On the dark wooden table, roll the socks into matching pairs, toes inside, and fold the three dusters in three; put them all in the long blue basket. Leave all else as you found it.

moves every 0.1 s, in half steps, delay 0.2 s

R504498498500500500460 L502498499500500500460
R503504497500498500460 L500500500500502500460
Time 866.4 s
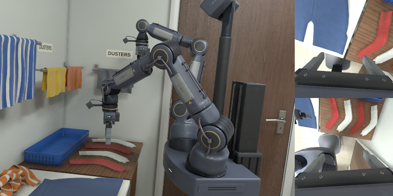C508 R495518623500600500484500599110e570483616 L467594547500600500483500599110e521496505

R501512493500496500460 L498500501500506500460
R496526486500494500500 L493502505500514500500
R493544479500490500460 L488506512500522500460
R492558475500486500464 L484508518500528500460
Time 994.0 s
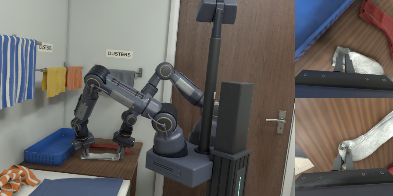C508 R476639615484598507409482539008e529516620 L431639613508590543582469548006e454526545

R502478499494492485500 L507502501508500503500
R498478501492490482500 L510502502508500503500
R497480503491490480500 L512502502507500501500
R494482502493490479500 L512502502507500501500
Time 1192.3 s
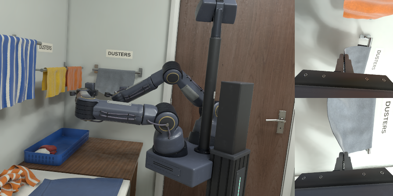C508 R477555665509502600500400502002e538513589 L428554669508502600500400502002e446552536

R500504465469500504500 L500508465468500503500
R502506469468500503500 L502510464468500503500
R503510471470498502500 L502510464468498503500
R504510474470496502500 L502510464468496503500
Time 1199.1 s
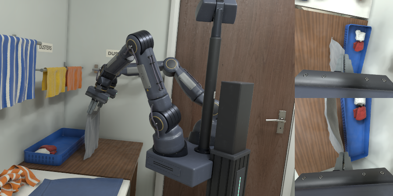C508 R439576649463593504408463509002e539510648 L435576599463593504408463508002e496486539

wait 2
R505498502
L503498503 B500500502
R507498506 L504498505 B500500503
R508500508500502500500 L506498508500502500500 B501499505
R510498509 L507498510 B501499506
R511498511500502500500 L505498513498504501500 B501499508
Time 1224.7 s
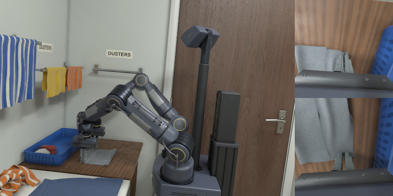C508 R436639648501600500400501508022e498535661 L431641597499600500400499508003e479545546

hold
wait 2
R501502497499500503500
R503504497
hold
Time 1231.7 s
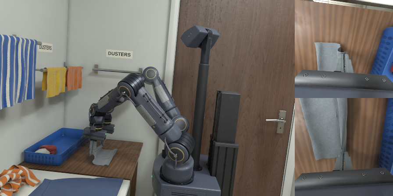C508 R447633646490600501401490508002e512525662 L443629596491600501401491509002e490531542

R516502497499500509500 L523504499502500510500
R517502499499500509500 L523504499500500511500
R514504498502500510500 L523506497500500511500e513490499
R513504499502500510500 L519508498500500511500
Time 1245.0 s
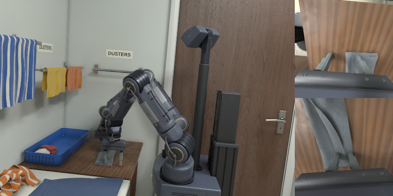C508 R453640641505600500401505509026e505529660 L471640593503600500400503509066e495527542

hold
R502496499498500501500
R501490497495500504500
R498480496492498508500
R498476494492498508500
R498480496
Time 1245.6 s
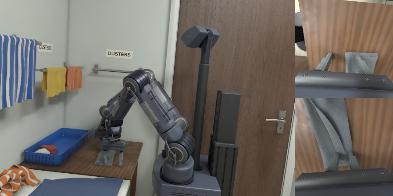C508 R453639641504600498401504509026e506529661 L471640593503600500400502509066e495527542

hold
hold
hold
R498496479490500502474
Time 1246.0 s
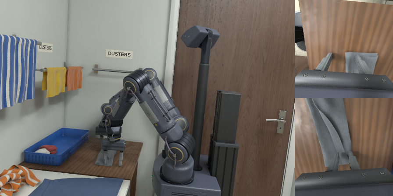C508 R452636640501600495400501508026e509527663 L471640593503600500400502509066e495527542

R496494460480500504500
R496494445474500505500
R496496441471500504500
R496496441468500503500
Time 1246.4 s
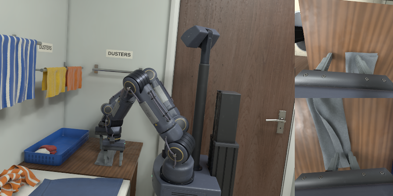C508 R452636636499599489400500508019e509527664 L471640593503600500400503509066e495527542

R496496445470500502500
R499502457478500500500
R502506469487500501500
R504510479
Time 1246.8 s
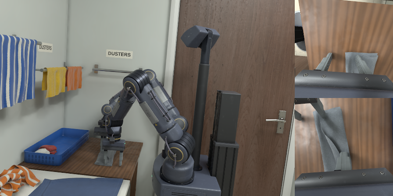C508 R450635624497594467400500508000e507531669 L471640593503600500400502509066e495527542

R506512484
R506512489498500501500
R510508493
R515504500
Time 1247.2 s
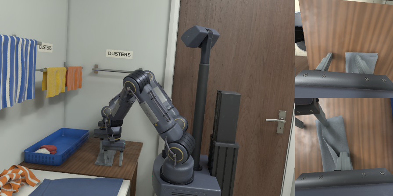C508 R451637620497593463400500508000e506532669 L471640593502600500400502509066e495527542

R519500505
R522500506502500499500
R522500506
R520500507
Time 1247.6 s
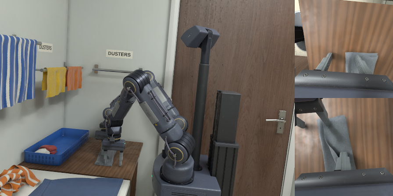C508 R453638619497593462400500508000e506532670 L471640593503600500400502509066e495527542

R521500508503500501500
R517500510504500500500
R514500513506500499500
R510500518510500498500
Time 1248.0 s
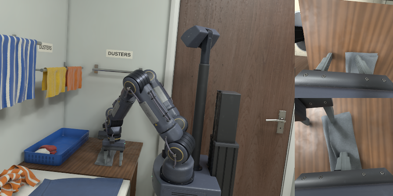C508 R458639621497593464400500508000e509529670 L471640593503600500400503509066e495527542

R508500523513500499500
R504500524513500499500
R504500524513500499500
R503500523513500499500
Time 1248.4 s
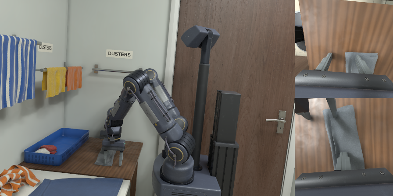C508 R460639625498595470400500508000e510528669 L471640593503600500400502509066e495527542

R505500522513500501500
R506500524515500500500
R506498524514500498500
R504500524513500499500
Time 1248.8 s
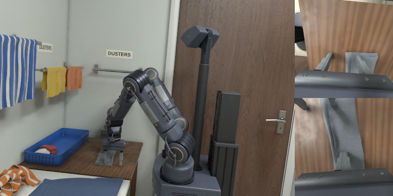C508 R460639630498598479400500508000e512526666 L471640593503600500400503509066e495527542

R504500524513500499500
R503500523513500499500
R501498523511500500500
R501500523511500500500
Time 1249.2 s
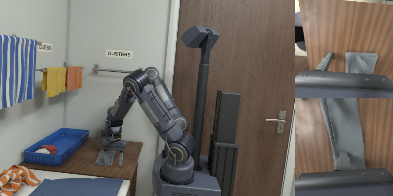C508 R461639635499599488400500508000e512525664 L471640593502600500400502509066e495527542

R501500523511500500500
R503500523511500500500
R502500525510500498500
R503498523
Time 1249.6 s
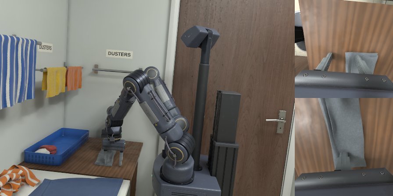C508 R461640640500600496400500508000e512525663 L471640593502600500400502509066e495527542

R502500521
R502498521
R503500523
R502498521
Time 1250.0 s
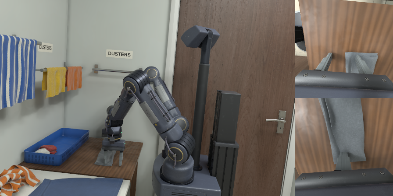C508 R461640645501600499400501508000e513525664 L471640593502600500400502509066e495527542

R502498521
R502498521
R502500521
R502500521
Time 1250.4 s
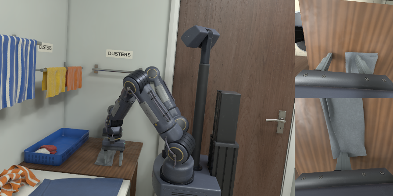C508 R461640649501600499400501508000e514525666 L471640593502600500400502509066e495527542

R502498521
R503498516
R503498512
hold
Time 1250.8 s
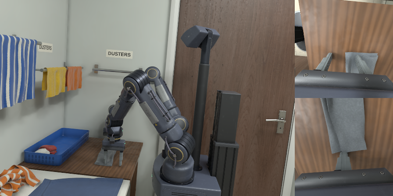C508 R462640653501600499400501508000e514525667 L471640593503600500400502509066e495527542

hold
hold
R500494500501504502500 L502498499500504500500
R500488500503510501500 L500492500500510500500
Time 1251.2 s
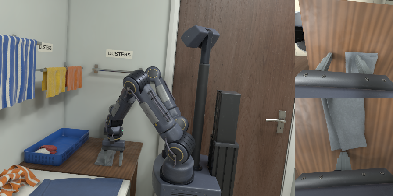C508 R462640655501600499400501508000e515525668 L471640593502600500400502509066e495527542

R501480497503516501500 L498482501501516502500
R500476496500520500500 L496474500501520502500
R501482497500516500500 L499480498501514502500
R500492500
